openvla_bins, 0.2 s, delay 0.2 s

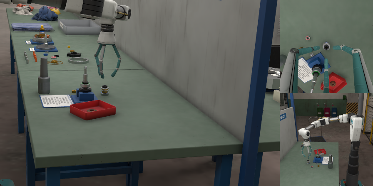R -161 -87 2176, -6 96 26, 71 23 -67, 54, tips 0 -34 200, 29 17 200, -29 17 199. Base. Camera 610, 5 -96 -27

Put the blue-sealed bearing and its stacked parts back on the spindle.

128 130 129 128 128 128 80 128 128 128 128 128 128 128 128 128 128 128 128
